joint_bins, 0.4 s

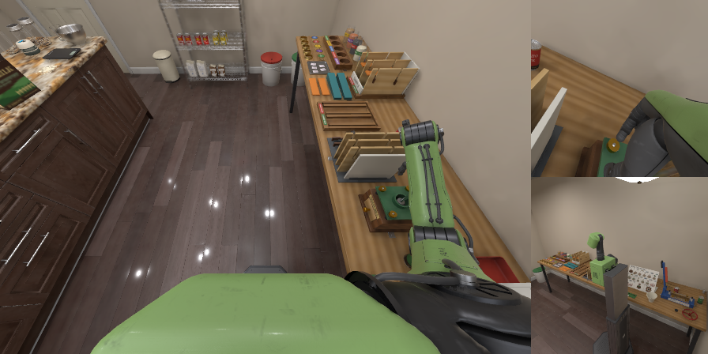R joints 23 40 87 -111 88, 471 -523 194, 6 -1 -100, -24 -97 -1, 19, tips 15 23 124, 15 70 125, 7 43 74, -10 41 66. Torso joints 855. Base. Head 0 58. Camera 119 -1 736, 53 0 -85, 0 -100 0

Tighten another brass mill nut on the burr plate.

135 132 86 135 147 50 128 128 128 128 128 128 128 128 128 128 128 128 128 128 128 128 128 128
